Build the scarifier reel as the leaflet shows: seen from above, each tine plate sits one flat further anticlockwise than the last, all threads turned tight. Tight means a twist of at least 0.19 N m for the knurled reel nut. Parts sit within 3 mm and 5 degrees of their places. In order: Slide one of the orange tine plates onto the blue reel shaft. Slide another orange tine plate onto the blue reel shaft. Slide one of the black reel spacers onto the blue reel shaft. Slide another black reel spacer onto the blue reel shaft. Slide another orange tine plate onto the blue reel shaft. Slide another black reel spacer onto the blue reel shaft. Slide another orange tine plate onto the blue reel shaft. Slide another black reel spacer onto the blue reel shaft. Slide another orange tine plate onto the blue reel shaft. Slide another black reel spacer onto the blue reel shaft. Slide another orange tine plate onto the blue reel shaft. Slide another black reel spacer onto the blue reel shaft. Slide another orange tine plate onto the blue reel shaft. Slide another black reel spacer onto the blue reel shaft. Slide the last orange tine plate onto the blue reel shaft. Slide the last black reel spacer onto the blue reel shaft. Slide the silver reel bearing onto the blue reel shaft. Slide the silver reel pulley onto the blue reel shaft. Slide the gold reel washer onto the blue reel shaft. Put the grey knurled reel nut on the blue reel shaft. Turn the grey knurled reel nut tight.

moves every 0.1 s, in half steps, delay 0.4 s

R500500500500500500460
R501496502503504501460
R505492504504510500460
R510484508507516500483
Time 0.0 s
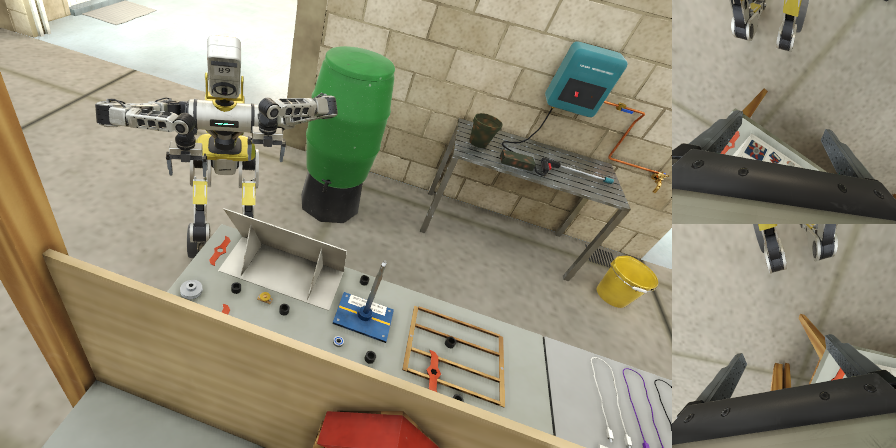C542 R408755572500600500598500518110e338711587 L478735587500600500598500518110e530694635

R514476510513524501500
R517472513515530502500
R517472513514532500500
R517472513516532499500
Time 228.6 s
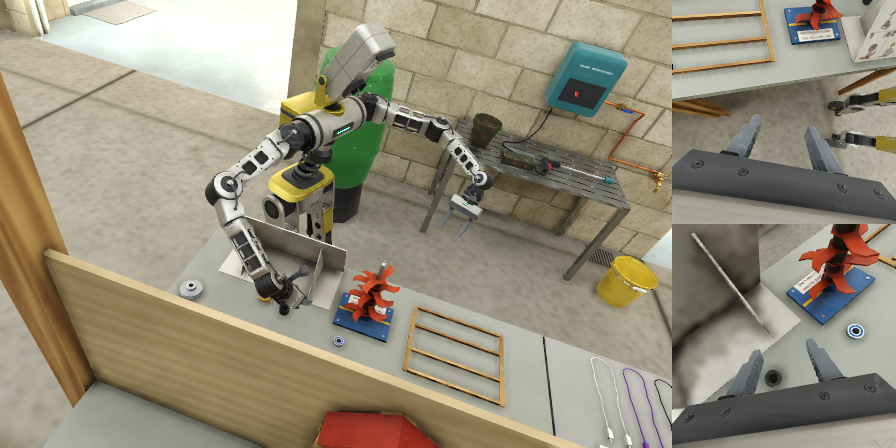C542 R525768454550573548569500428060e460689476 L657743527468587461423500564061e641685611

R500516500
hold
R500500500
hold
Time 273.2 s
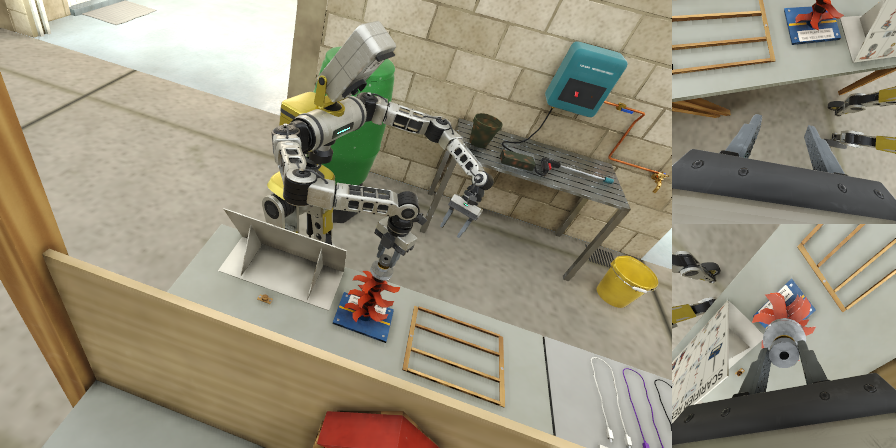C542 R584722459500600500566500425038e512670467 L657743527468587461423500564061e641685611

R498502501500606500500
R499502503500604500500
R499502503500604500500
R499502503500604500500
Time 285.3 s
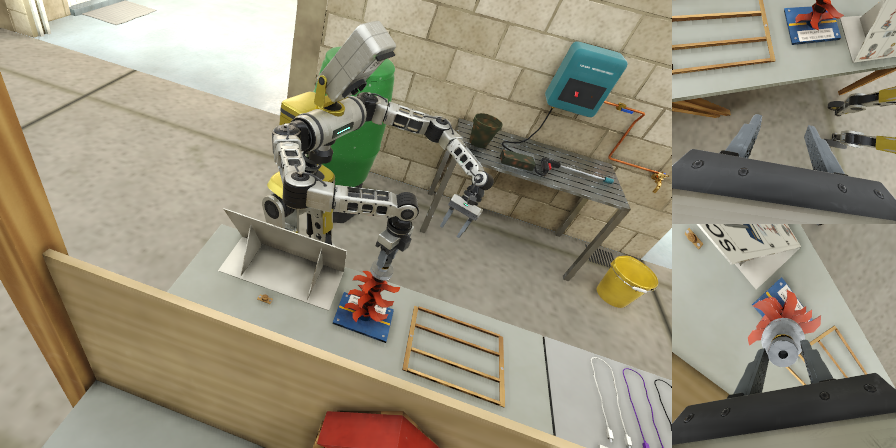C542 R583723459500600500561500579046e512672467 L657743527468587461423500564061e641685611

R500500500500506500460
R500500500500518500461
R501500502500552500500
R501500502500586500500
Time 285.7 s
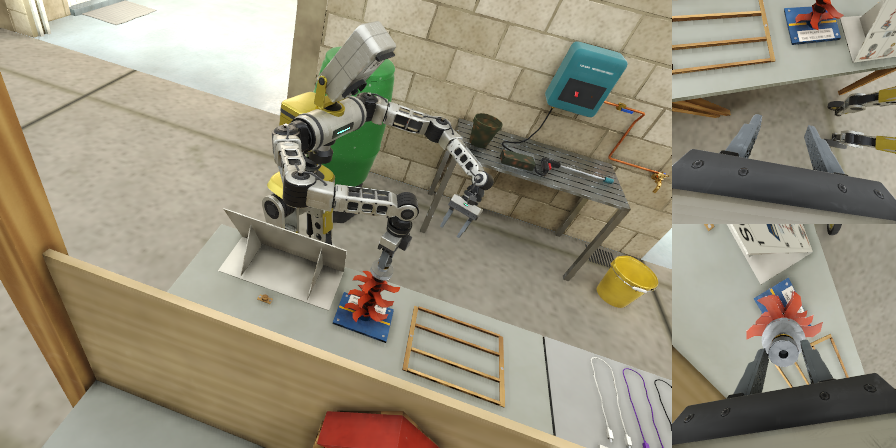C542 R584722459500600500553500585046e512672467 L657743527468587461423500564061e641685611

R501500502500600500500
R501500502500600500500
R501500502500600500500
R501500502500602500500
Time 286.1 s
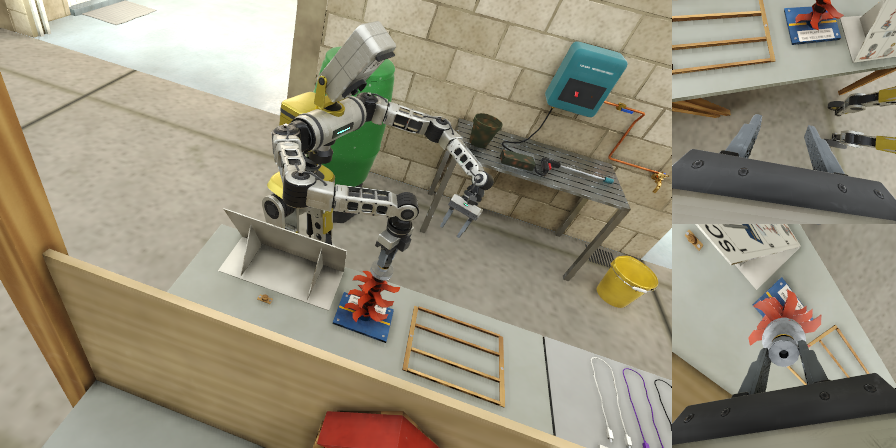C542 R583722459500600500575500566039e512672467 L657743527468587461423500564061e641685611

R501500502500602500500e501488502
R501500502500602500500
R501500502500602500500
R501500502500602500500
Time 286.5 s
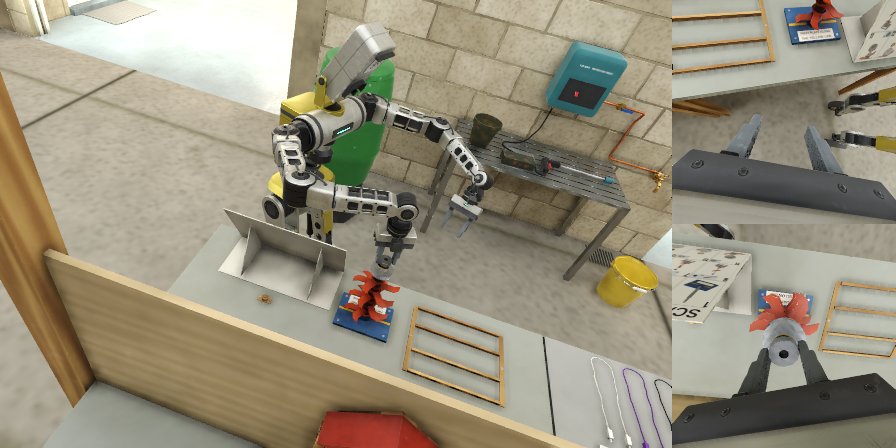C542 R583722459500600500600500496039e512671467 L657743527468587461423500564061e641685611

R501500502500602500500
R503500501500602500500
R503500501500602500500
R503500501500602500500
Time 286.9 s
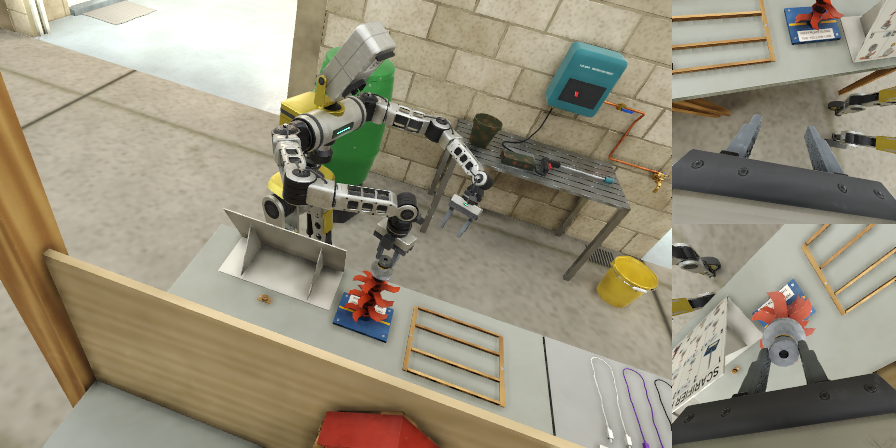C542 R583722459500600500568500427039e512670467 L657743527468587461423500563061e641685611

R503500501500602500500e499488503
R503500501500602500500
R503500501499602498500
R503500501499602498500
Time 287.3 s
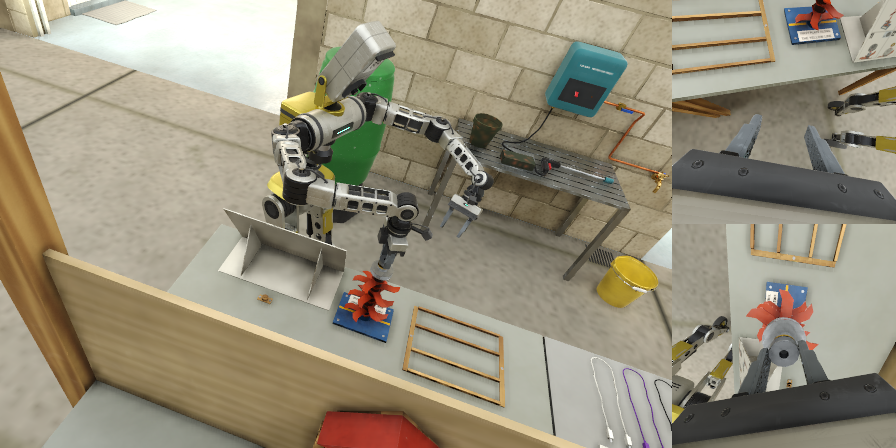C542 R583722459500600500497500400039e512670467 L657743527468587461423500564061e641685611

R502500499500602500500
R502500499500602500500
R502500499500602500500
R502500499500602500500e501492502
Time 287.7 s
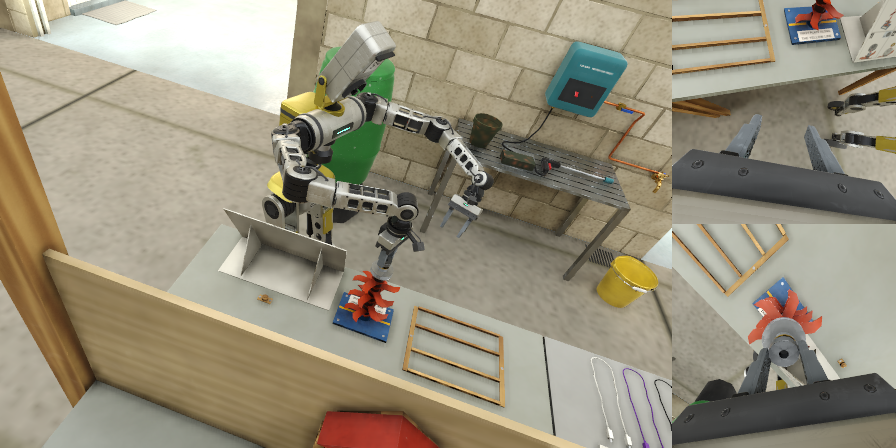C542 R583723459500600500428500431039e512668468 L657743527468587461423500564061e641685611

R502500499500602500500
R502500499500602500500
R502500499500602500500
R500500500500602500500e499488503
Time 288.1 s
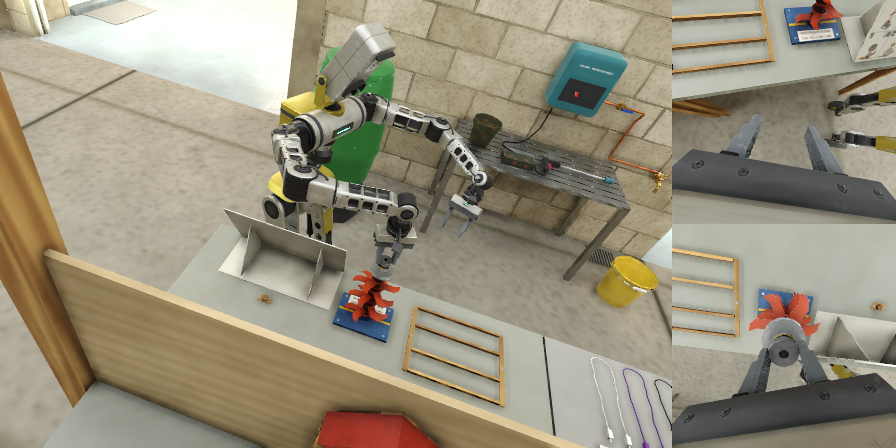C542 R583723459500600500400500501039e512667468 L657743527468587461423500564061e641685611

R500500500500602500500
R500500500500594500500
R500500500500558500500
R500500500500520500500
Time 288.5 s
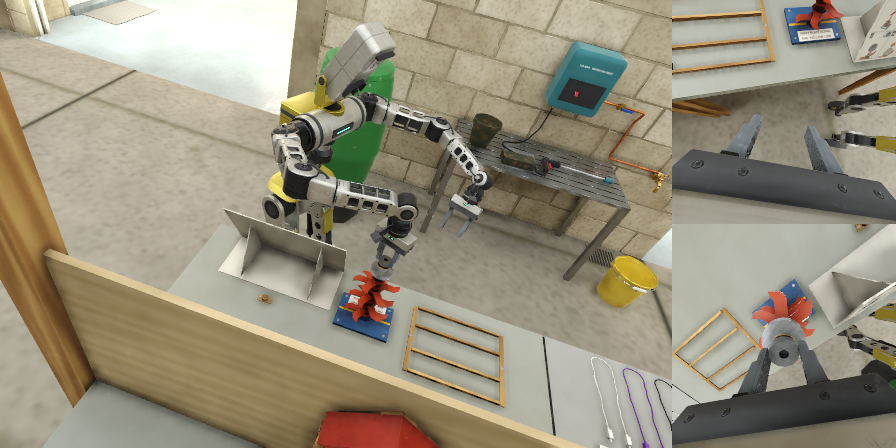C542 R583723459500600500430500571039e512666468 L657743527468587461423500563061e641685611

hold
hold
R500500500500484500510
R500500500500462500508
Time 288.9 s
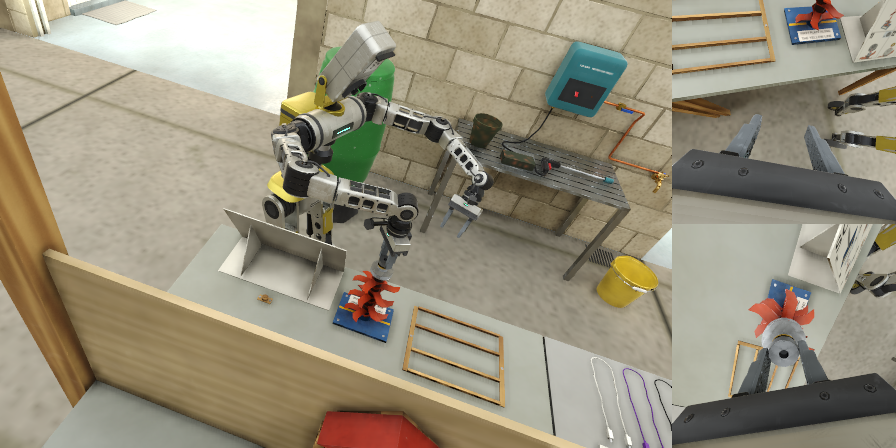C542 R583723459500600500477500597039e512664469 L657743527468587461423500563061e641685611

R500500500500432500500
R500500500500406500500
R500502500500394500500
R500500500500392500500
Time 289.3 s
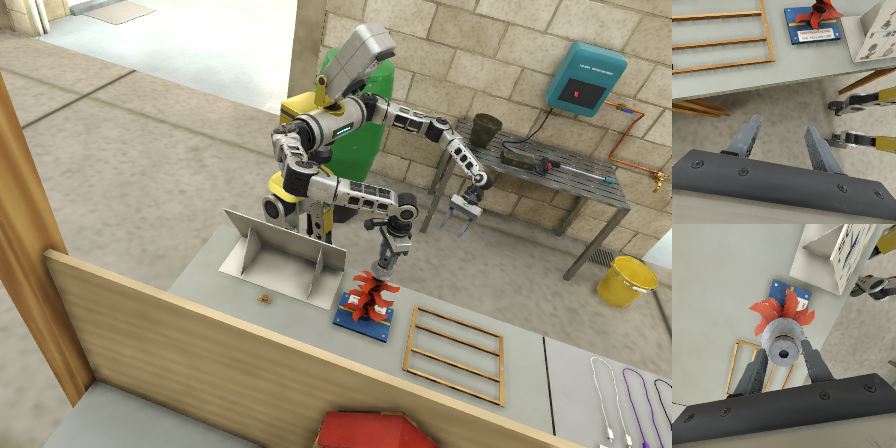C542 R584723459500600500469500595049e512664469 L657743527468587461423500564061e641685611

R500500500500392500500e500500500
R500500500500392500500
R500500500500392500500
R500500500500394500500
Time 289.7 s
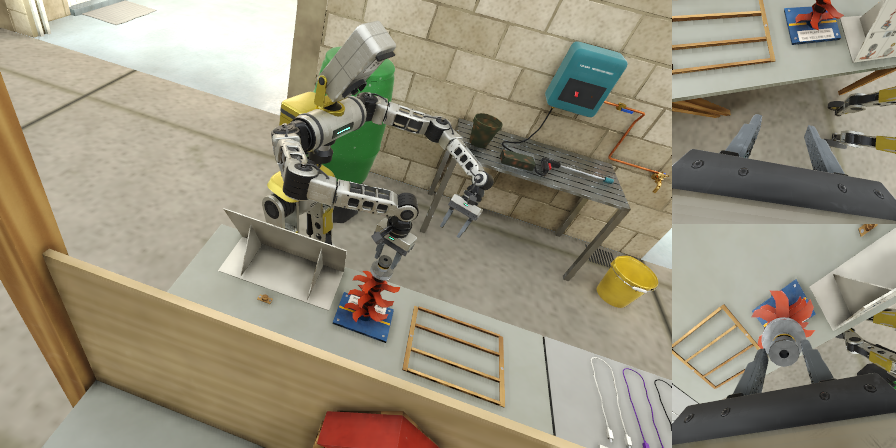C542 R584723459500600500414500552047e512666468 L657743527468587461423500564061e641685611

R500500500499394498500
R500500500499392498500
R500500500500392500500
R500500500500392500500
